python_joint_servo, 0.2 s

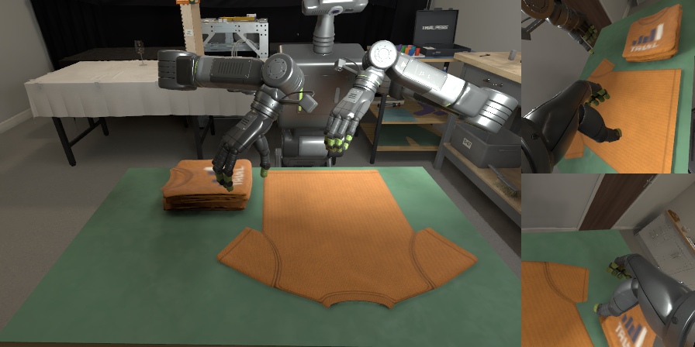R joints 118 35 -96 98 -109 109 -69, 554 -217 164, 0 0 -100, 57 -82 0, 71, tips 15 4 124, 21 90 125, 4 90 125, -12 89 122, -28 92 108. L joints 94 31 -60 133 75 -91 52, 359 19 160, 0 1 -100, -69 72 1, 68, tips 15 -7 124, 21 -89 125, 4 -91 125, -12 -89 121, -28 -90 109. Torso joints 182. Base. Camera 1120 -164 510, -86 -3 -51, -3 100 -2
right.servo_j([2.056, 0.617, -1.668, 1.705, -1.897, 1.896, -1.207])
right.gripper.move(0.071)
right.move_thumb(0.015, 0.004, 0.124)
right.move_index(0.021, 0.090, 0.125)
right.move_middle(0.004, 0.090, 0.125)
right.move_ring(-0.012, 0.089, 0.122)
right.move_little(-0.028, 0.092, 0.108)
left.servo_j([1.646, 0.543, -1.056, 2.330, 1.316, -1.585, 0.901])
left.gripper.move(0.068)
left.move_thumb(0.015, -0.007, 0.124)
left.move_index(0.021, -0.089, 0.125)
left.move_middle(0.004, -0.091, 0.125)
left.move_ring(-0.012, -0.089, 0.121)
left.move_little(-0.028, -0.090, 0.109)
torso.move(0.182)
base.move(0.000, 0.000, 0.000)

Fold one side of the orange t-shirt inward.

right.servo_j([2.079, 0.565, -1.765, 1.597, -1.844, 1.886, -1.092])
right.gripper.move(0.064)
right.move_thumb(0.015, 0.006, 0.124)
right.move_index(0.021, 0.088, 0.125)
right.move_middle(0.004, 0.088, 0.125)
right.move_ring(-0.012, 0.087, 0.122)
right.move_little(-0.027, 0.088, 0.109)
left.servo_j([1.616, 0.461, -1.093, 2.310, 1.287, -1.529, 0.829])
left.gripper.move(0.062)
left.move_thumb(0.015, -0.008, 0.124)
left.move_index(0.021, -0.084, 0.125)
left.move_middle(0.004, -0.086, 0.125)
left.move_ring(-0.012, -0.085, 0.121)
left.move_little(-0.028, -0.087, 0.109)
torso.move(0.180)
